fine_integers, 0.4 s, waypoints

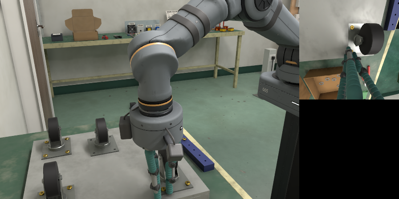R 603 208 826, -7 -6 -100, -72 -69 9, 19. Base. Camera 754 651 1215, -26 -90 -36, -96 29 -2
60326,20838,82616,28102,-11982,-595,1946,0,0,0

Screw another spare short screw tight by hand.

59445,21012,82580,30425,1821,21,1948,4,-11,-4
